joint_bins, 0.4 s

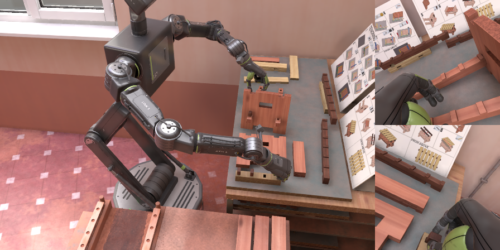R joints 73 29 -80 51 89 -43 7, 679 -177 856, -6 27 -96, 97 24 0, 2, tips 15 35 125, 16 61 126, 6 43 74, -10 40 66, -22 39 59. L joints 34 61 -41 126 38 -77 75, 460 251 902, 8 -23 -97, -95 -32 0, 37, tips 15 -21 124, 23 -72 125, 6 -73 125, -10 -40 66, -21 -39 60. Torso joints 407. Base. Camera 822 -1212 1972, -34 68 -65, 91 41 -4

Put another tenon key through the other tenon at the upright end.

129 129 128 129 128 127 129 0 129 133 126 128 125 126 128 128 124 128 128 124 128 129 125 133 123 127 121 129 127 122 97 128 128 128 128 128 128 128 128 128 128 128 128 128 128 128 128 128 128 128
